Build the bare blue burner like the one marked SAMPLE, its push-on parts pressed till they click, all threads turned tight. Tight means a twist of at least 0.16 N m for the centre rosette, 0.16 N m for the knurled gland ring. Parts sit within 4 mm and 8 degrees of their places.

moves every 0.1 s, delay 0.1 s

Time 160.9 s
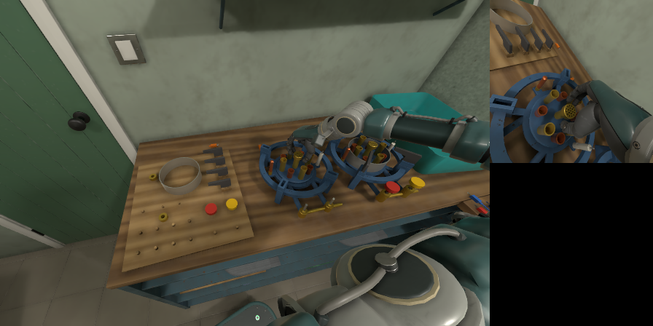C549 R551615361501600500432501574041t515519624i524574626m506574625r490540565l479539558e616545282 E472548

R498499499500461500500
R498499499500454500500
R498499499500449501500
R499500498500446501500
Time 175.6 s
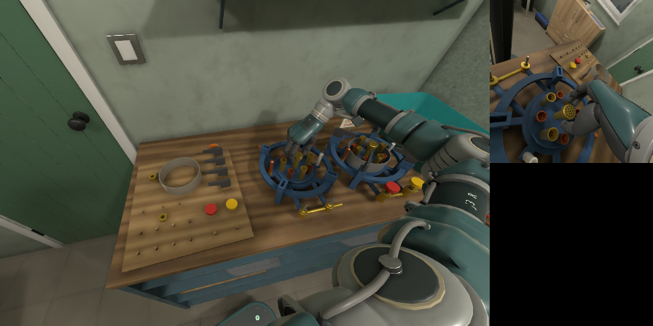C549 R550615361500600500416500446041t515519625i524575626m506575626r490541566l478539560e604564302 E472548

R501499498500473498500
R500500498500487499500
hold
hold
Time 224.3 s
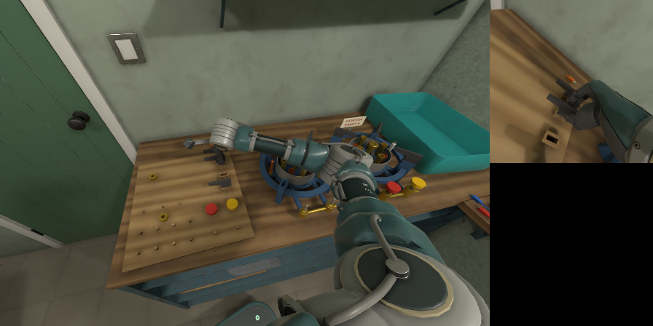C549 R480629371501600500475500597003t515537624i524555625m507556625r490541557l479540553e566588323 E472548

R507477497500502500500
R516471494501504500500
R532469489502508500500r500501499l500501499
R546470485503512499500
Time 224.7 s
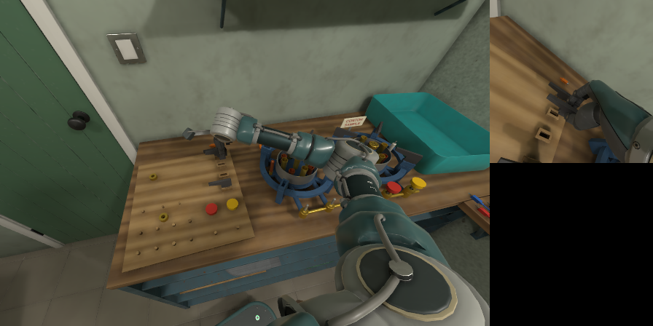C549 R484619370501600501478499598003t515537624i524555625m507556625r490542557l478541552e569584323 E472548

R555474483503514499500
R558479482503515499500e543478480
R560483482503516498500e544475476
R560486482502516498500
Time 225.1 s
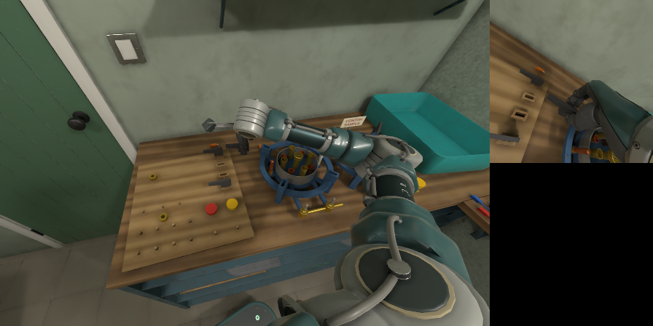C549 R506608364502600506497495600003t515537624i524555625m507556625r490542556l478542551e585577317 E472548

R560489481502516498500
R561490481503516498500
R562492481503516497500
R561494481502516497500
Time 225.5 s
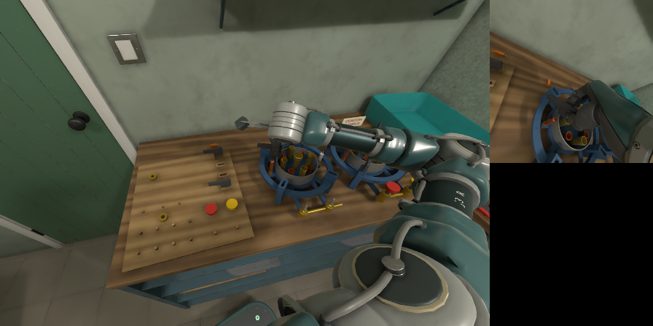C549 R533604357506599509521490597003t515537624i524555625m507556625r490542556l478542551e604564303 E472548

R561497481502516497500
R560500482502516497500
R556504483502515497500e514461456
R549508485502512498500e507470463
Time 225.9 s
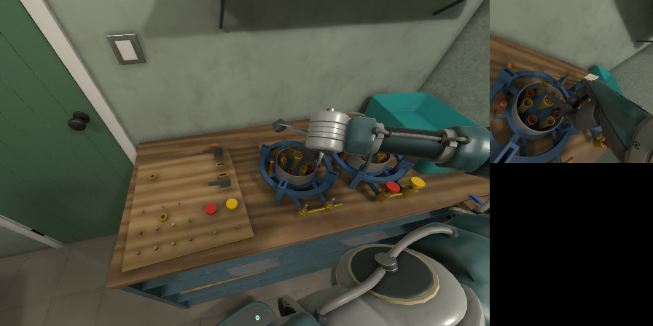C549 R560603350512599511544485589003t515537624i524555625m507556625r490542556l478542551e616545284 E472548

R534513489501509498500e505483477
R520515493501506498500
R508510497
R501503499
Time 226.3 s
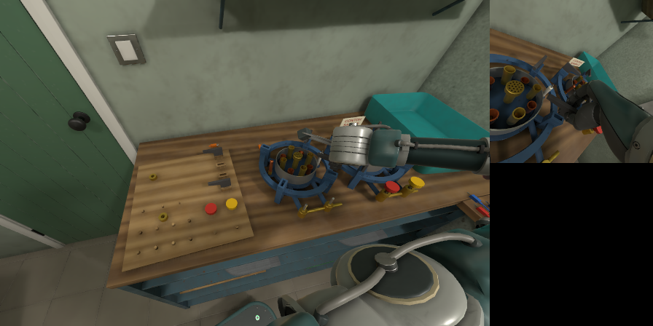C548 R576608345516598511555482581003t515537624i524555625m507556625r490542556l478542551e618537274 E472548

hold
hold
hold
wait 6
R498499500
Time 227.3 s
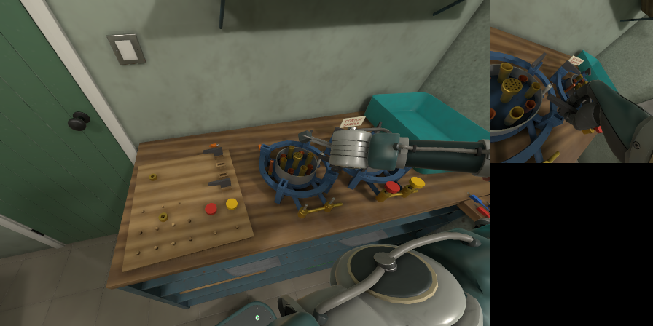C549 R577609345517598511556481581003t515537624i524555625m507556625r490542556l478542551e618537274 E472548

hold
R499499499
hold
Rm499492496r500501500
hold
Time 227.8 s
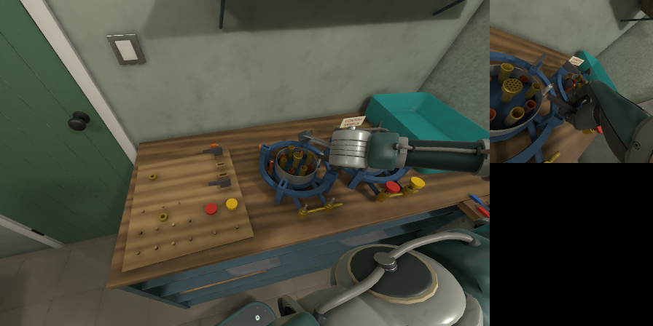C549 R577609345517598511556481581003t515537624i524555625m507556625r490542556l478542551e618537274 E472548

hold
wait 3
R499500499500499500500
R498502498500498499500
R498503498
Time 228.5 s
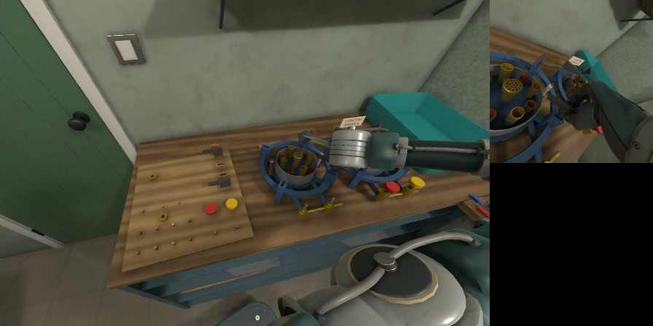C549 R577609345517598511555481581003t515537624i524555625m506556625r490543556l478542551e618537274 E472548

R498504499501499499500
R499503499
R498502498
R497501498
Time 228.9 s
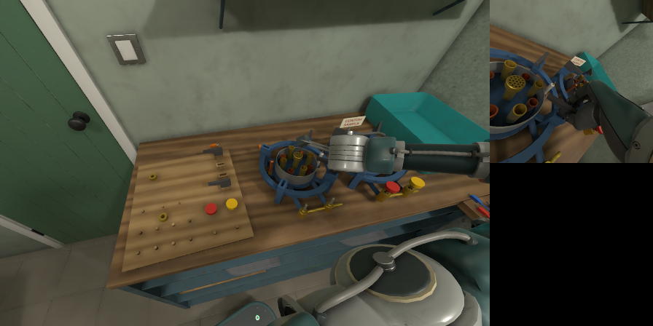C549 R576611345518598512553480582003t515537624i524555625m506556625r490543556l478542551e618537275 E472548

R496501498
R496500498499500501500
R497500499498500503500
R500500500497500506500
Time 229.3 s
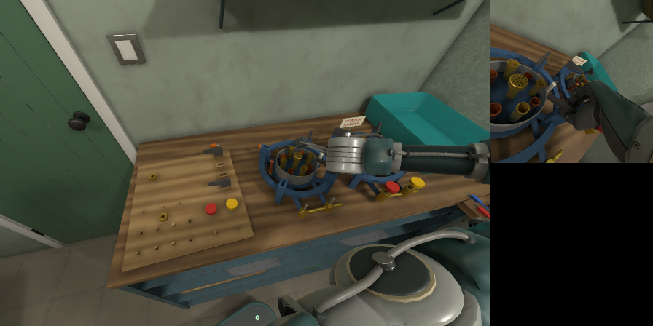C549 R575612344517598511554481582003t515537624i524555625m506556625r490543556l478542551e618538275 E472548

R503501500496499509500
R504502501496499510500
R504502501496500509500
R504503501497500507500
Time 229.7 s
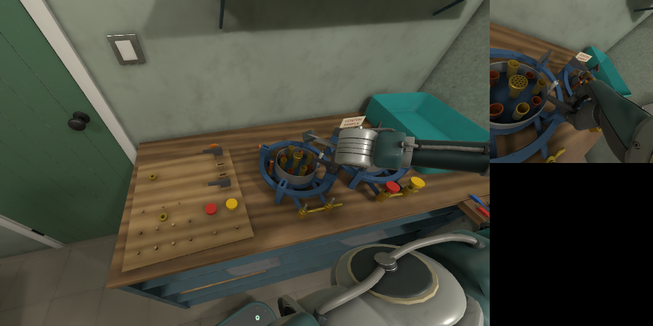C549 R576613345506600506554492584003t515537624i524555625m506555625r490543556l478542551e618535271 E472548

R503504501499500505500
R501504500
R500504499
R500504499
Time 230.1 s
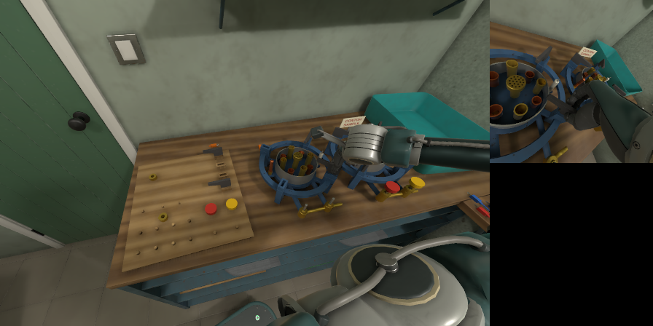C549 R577615346498600503555498584003t515537624i524555625m506555625r490543556l478542551e618534269 E472548

hold
hold
Rt501513496i498493498m499494497
Rt501506498i499497499m500497499
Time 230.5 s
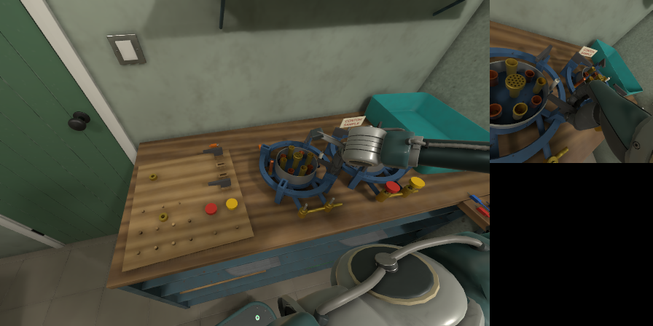C549 R577615346498600503555498584003t515537624i524555625m506555625r490543556l478542551e618534269 E472548

R499500499t500499500i500500499m501500500
R499498499i500501500m500501500
R499496499t500499500i500502500m500502500
R499491499t500498500i500502500m500502500
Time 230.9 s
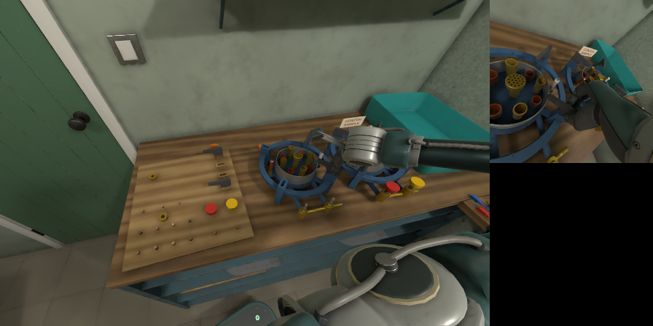C549 R577615345498600503555498584006t515535624i524556625m507557625r490543556l478542551e618534269 E472548

R499486499t500497500i500503500m500503500
R499483499t500492500i500509500m500508500r500500503l500499501
R497482500r500500504l501498505
R487483504500497500500r500499504l500498504
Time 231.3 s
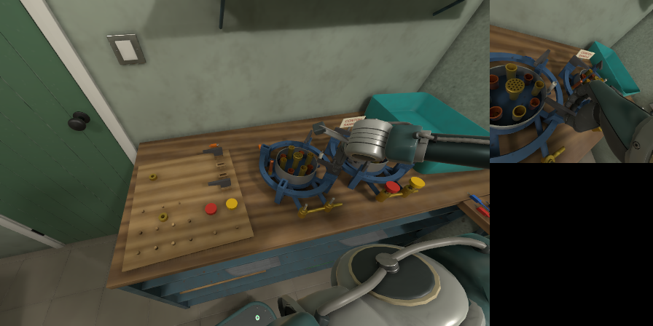C549 R577610345498600503555498584014t515532624i524561625m507561625r490543557l478542551e618532267 E472548

R475486509500494500500m500502500r500498506l500500504
R461491515499491500500r500497504l500499504
R450495519499489499500r500498503l501499504
R444499521500487499500r500500502
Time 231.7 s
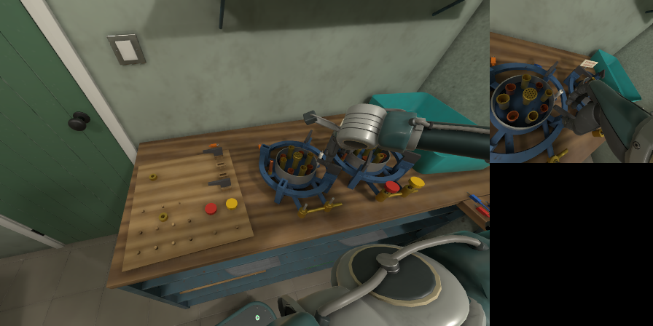C548 R567604350498600503548498588024t515527624i524567625m507566625r490541563l478540556e618537274 E472548

R443501522500487500500r500500502
R443502522500487500500
R443503521500487500500
R443505520500486500500
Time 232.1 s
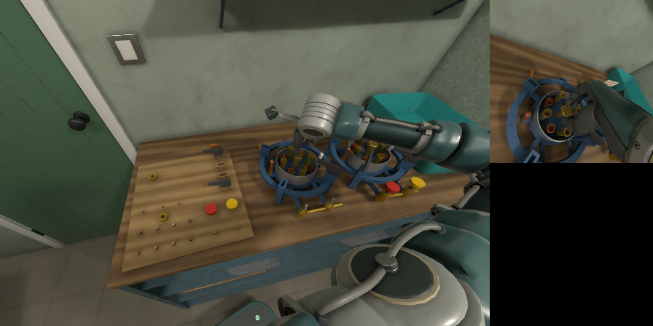C549 R543604359499600501530499595025t515527624i524567625m507566625r490540566l479539559e610557295 E472548

R443507520500486499500e463534537
R444507520500487499500e459528534
R444508520501487500500e459523529
R445511520501487500500
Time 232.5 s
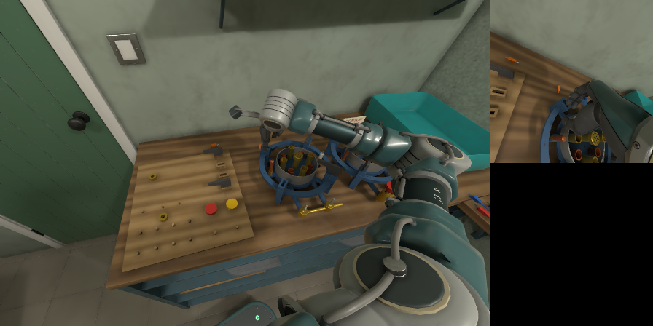C549 R518607368500600500510500600025t515527624i524567625m507566625r490540566l479539559e593573313 E472548

R445512520500487500500
R445514520500487500500
R447516519501488500500
R453519517501489500500
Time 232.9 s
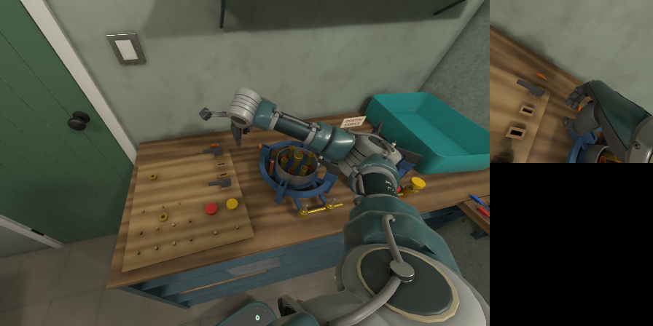C549 R494613377500600499490501599025t515527624i524567625m507566625r490540566l479539559e573581323 E472548

R461521514501491500500
R474521509501494501500
R486518504501497501500
R496511501
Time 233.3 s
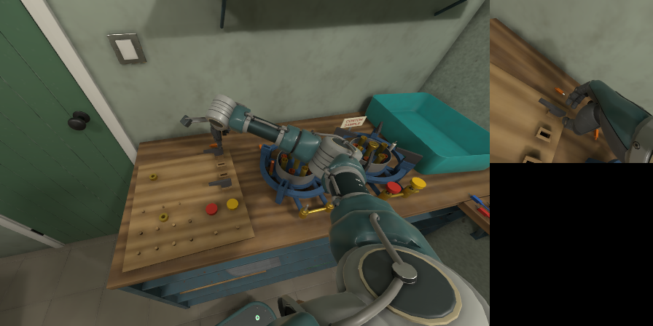C549 R477621384501600500476501597025t515527624i524567625m507566625r490540566l479539559e559586326 E472548

hold
R500500499500500500500
hold
hold
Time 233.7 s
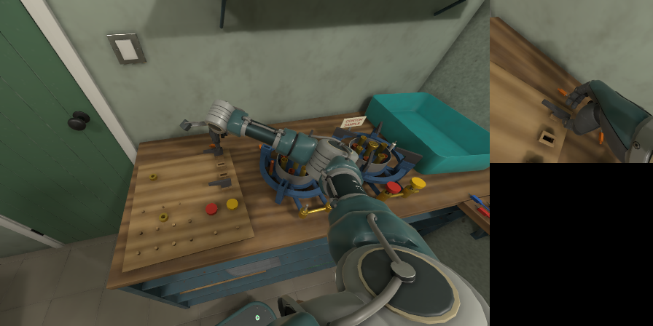C549 R476624385501600500475500597025t515527624i524567625m507566625r490540566l479539559e557587326 E472548

hold
hold
hold
hold
R500499498
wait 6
R500510498t500505500i500495500m500495500e502501499
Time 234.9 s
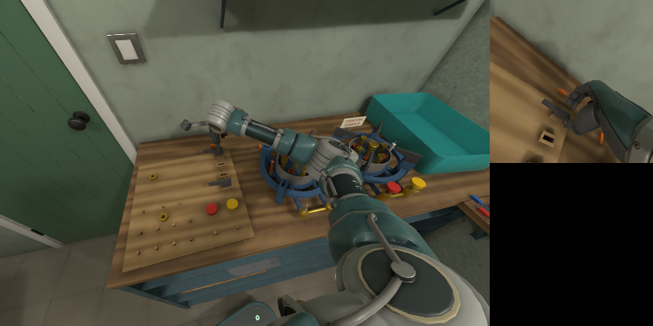C549 R476624384501600500475500597025t515527624i524567625m507566625r490540566l479539559e558587326 E472548

R500520498
R500522499t500505500i500494500m500495500
R500518499t500505500i500494500m500495500
R500510498t500504500i500494500m500495500
